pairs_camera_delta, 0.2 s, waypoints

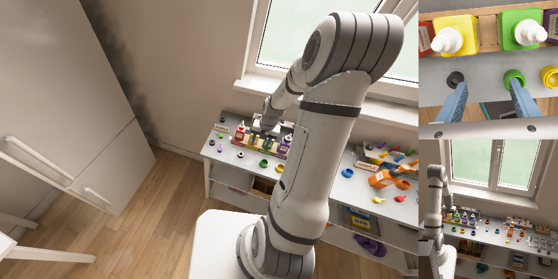R 244 16 796, 0 62 78, 93 29 -23, 54. Base. Camera 750, 0 -62 -79

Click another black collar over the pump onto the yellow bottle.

position x=-46 y=+23 z=+30 rotation rx=+0.5 ry=-0.1 rz=+0.1 | base forward=-1 left=+0 turn_left=+0.0
